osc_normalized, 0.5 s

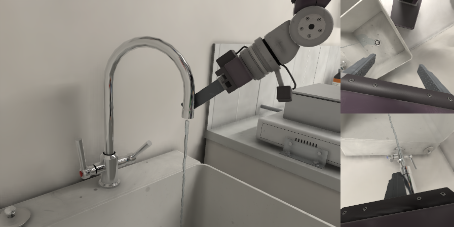R 501 -405 533, 73 -24 -64, 35 94 5, 0. L 406 -26 739, 0 0 -100, 0 100 0, 110. Camera 526 157 680, 3 -96 -29, -100 -4 5

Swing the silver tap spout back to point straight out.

[0.242, 0.374, 0.003, 0.019, -0.043, 0.044, 1.00, 0.004, -0.001, -0.001, 0.000, 0.000, 0.000, -1.00]
